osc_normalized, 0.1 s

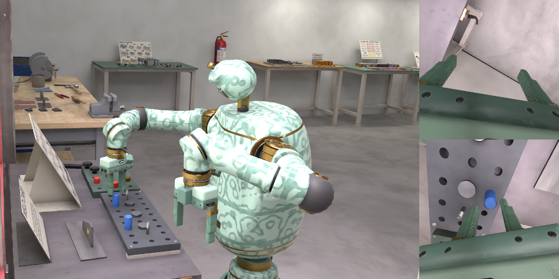R 461 -191 92, 0 0 -100, 87 50 0, 39. L 391 400 196, -1 0 -100, -34 94 0, 110. Base. Camera 819 1518 728, -37 -90 -25, -93 36 6

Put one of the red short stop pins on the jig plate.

[-0.025, -0.139, 0.015, -0.001, -0.001, 0.040, 0.29, 0.000, 0.000, 0.000, 0.000, 0.000, 0.000, -1.00, 0.000, 0.000, 0.000]
